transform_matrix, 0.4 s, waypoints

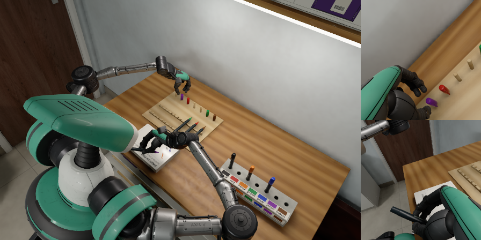R 337 31 95, -67 30 -68, 48 88 -8, 8, tips 15 34 124, 24 57 126, 6 58 125, -10 42 56, -22 41 52. L 712 185 72, 0 1 -100, -99 16 0, 25, tips 15 -27 124, 24 -67 125, 6 -66 125, -10 -40 66, -21 -39 59. Base. Camera -3 -497 970, 48 46 -75, 71 -71 2
right matrix: -0.570 0.475 -0.670 0.337 0.378 0.876 0.300 0.031 0.729 -0.082 -0.679 0.095; gripper: 0.008; thumb: 0.015 0.034 0.124; index: 0.024 0.057 0.126; middle: 0.006 0.058 0.125; ring: -0.010 0.042 0.056; little: -0.022 0.041 0.052
left matrix: -0.160 -0.987 -0.002 0.712 -0.987 0.160 0.008 0.185 -0.008 0.004 -1.000 0.072; gripper: 0.025; thumb: 0.015 -0.027 0.124; index: 0.024 -0.067 0.125; middle: 0.006 -0.066 0.125; ring: -0.010 -0.040 0.066; little: -0.021 -0.039 0.059
base: 0.000 0.000 0.000

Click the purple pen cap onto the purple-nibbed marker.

right matrix: -0.554 0.489 -0.674 0.336 0.392 0.867 0.307 0.030 0.734 -0.094 -0.672 0.094; gripper: 0.000; thumb: 0.016 0.049 0.118; index: 0.023 0.049 0.123; middle: 0.005 0.050 0.122; little: -0.021 0.041 0.052
left matrix: -0.160 -0.987 -0.003 0.712 -0.987 0.160 0.009 0.185 -0.008 0.005 -1.000 0.068; thumb: 0.015 -0.026 0.124; middle: 0.006 -0.067 0.125; little: -0.021 -0.039 0.060
